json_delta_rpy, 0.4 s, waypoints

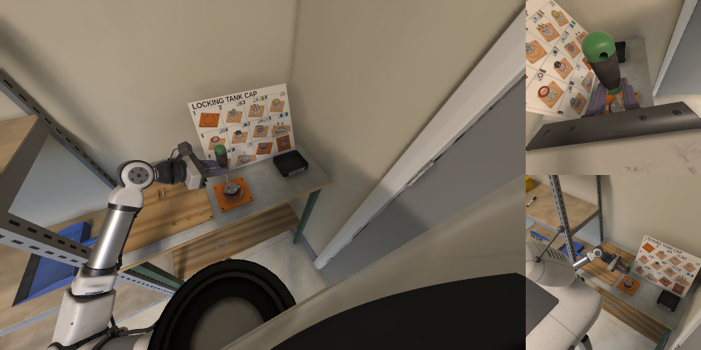R 637 -68 983, 19 -87 -46, -98 -21 -1, 27. Base. Camera 241 -32 1390, 59 -27 -76, -41 -91 0

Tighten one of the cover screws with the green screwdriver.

{"arm": {"position": {"x": -3.2, "y": 2.9, "z": -10.3}, "rotation": {"roll": -1.0, "pitch": -0.4, "yaw": 0.7}, "grip": 0.00}}
